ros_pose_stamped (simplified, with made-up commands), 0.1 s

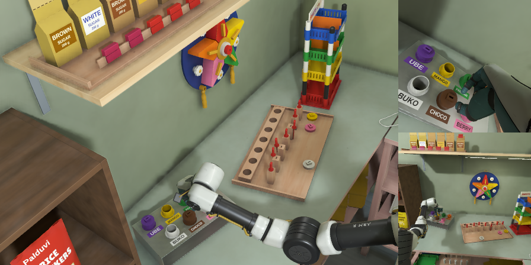R 699 -192 138, 0 1 -100, 93 -38 0, 10, tips 15 28 124, 16 61 124, 7 45 63, -10 43 56, -22 41 51. Base. Camera 99 566 1250, 44 -63 -65, -86 -49 -10
pose: {position: {x: 0.6988, y: -0.1915, z: 0.1376}, orientation: {x: -0.829, y: -0.559, z: -0.004, w: 0.002}}
gripper: {position: 0.0098}
thumb: {thumb_x: 0.0147, thumb_y: 0.0281, thumb_z: 0.1242}
index: {index_x: 0.0158, index_y: 0.0609, index_z: 0.1242}
middle: {middle_x: 0.0068, middle_y: 0.0448, middle_z: 0.0631}
ring: {ring_x: -0.0103, ring_y: 0.0427, ring_z: 0.0560}
little: {little_x: -0.0219, little_y: 0.0411, little_z: 0.0513}
base: {forward: 0.0000, left: 0.0000, turn_left: 0.000}

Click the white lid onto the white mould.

pose: {position: {x: 0.6720, y: -0.2396, z: 0.1478}, orientation: {x: -0.839, y: -0.544, z: -0.005, w: 0.007}}
gripper: {position: 0.0108}
thumb: {thumb_x: 0.0148, thumb_y: 0.0278, thumb_z: 0.1242}
index: {index_x: 0.0148, index_y: 0.0649, index_z: 0.1252}
middle: {middle_x: 0.0068, middle_y: 0.0418, middle_z: 0.0691}
ring: {ring_x: -0.0103, ring_y: 0.0417, ring_z: 0.0590}
little: {little_x: -0.0218, little_y: 0.0404, little_z: 0.0539}
